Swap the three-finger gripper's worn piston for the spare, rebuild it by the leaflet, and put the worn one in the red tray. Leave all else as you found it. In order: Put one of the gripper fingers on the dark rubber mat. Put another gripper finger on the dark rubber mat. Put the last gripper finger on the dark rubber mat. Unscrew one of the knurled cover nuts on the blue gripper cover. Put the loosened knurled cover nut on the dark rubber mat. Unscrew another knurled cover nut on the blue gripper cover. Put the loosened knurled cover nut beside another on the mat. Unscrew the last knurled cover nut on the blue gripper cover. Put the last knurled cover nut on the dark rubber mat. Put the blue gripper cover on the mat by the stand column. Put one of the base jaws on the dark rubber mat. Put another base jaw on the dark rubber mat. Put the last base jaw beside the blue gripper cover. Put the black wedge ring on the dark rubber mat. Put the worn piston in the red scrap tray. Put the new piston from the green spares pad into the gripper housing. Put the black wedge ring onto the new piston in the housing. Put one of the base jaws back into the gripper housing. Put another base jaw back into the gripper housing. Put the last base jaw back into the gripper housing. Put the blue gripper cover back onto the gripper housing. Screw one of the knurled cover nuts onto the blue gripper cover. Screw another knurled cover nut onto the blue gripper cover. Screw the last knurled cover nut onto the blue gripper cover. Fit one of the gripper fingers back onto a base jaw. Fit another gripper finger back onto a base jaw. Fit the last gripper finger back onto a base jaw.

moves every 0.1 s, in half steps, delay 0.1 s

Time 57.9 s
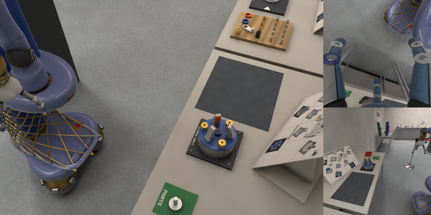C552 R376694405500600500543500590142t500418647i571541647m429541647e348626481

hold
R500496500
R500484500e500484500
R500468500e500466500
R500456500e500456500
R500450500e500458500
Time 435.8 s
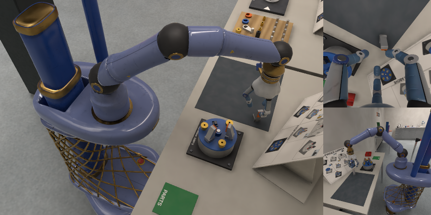C552 R585710419500600499591500459044t500470646i526515647m474515646e506625407

R518522512
hold
hold
hold
hold
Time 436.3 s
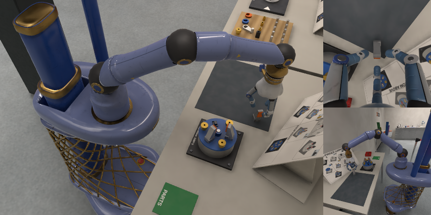C552 R589714422500600499591500459044t500470646i526515647m474515646e512631408

R500510500t500503500i497498500m502499500
R498522502502502498500t500505500i496497500m504498500
R498528502i496497500
R498526500500500500500t500505500i495497500m504498500
R500524500t500505500i495498500m504498500
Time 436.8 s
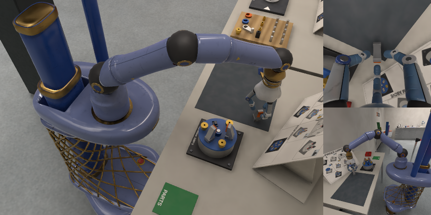C552 R588719422500600500591500458034t500475646i522512647m478513646e512632407

R500522500t500505500i495498500m504497500
R500514500t500505500i495497500m504497500
Rt500505500i495497500m504497500
Rt500500501i495497500m504498500
Rt500499500i500500499m504498500
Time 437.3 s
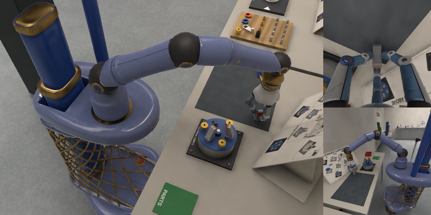C552 R589722422500600500591500458022t500481647i516510648m483510647e513633407

Rt500502499i498498499m501500500
Rt500511496i488493494m509495495
Rt500517492i479488488m517490489
Rt500517492i479487488m518489489
R498496500m517490490
R490478496i481487488
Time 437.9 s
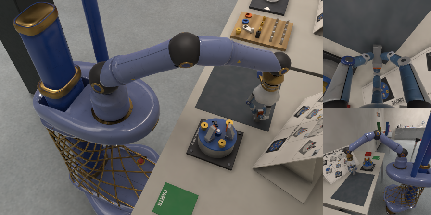C552 R589722422500600500591500458018t500483646i514510647m485508645e513633407

R478458491
R454438481502500500500i482486488m517491491
R431428472t500516492i480485487m518490490
R415428464504498500500t500518491i478484485m520489488
R411434462504498502500t500520489i475483483m522488486
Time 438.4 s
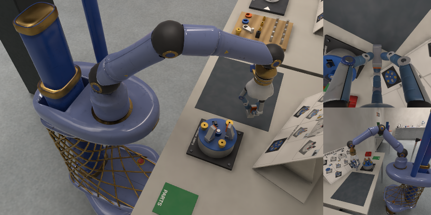C552 R577708417501600501591499459018t500483646i514509647m486508645e502622405

R405442460504500502500t500521488i474482481m523487484
R403452460504500502500m523487485
R403472462504498502500i475482481
R413494466504498504500
R441516475
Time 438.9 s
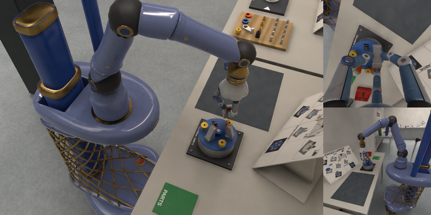C552 R551697407501600504592500460017t500483646i514509647m486508645e477605407

R470530487
R490524496
hold
hold
hold
hold
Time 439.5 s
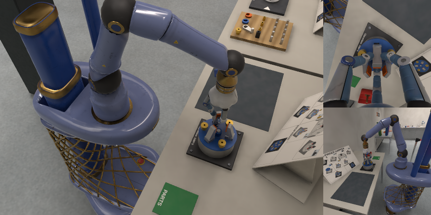C552 R545702404500600505592502460017t500483646i514509647m486508645e472603408

R498504500500498498500
R498508500500494498500
R498508500i475481481m523488485
R500506500
R500506500
R500508500e500504492
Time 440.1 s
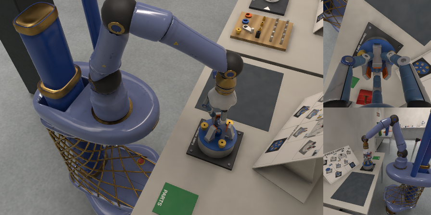C552 R545703404500600505593502462017t500483646i514509647m486508645e472604407

R500508500e500504492
R500508500e502502496
R500508502e502500498
R500506500e500500498
R500504500i476480481m522488486e500500498
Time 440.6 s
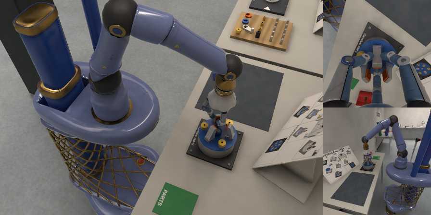C552 R545706404501600505593501462017t500483646i514509647m486508645e473604406

R500506500e500502498
Re500500498
hold
R500504502500500500500
hold
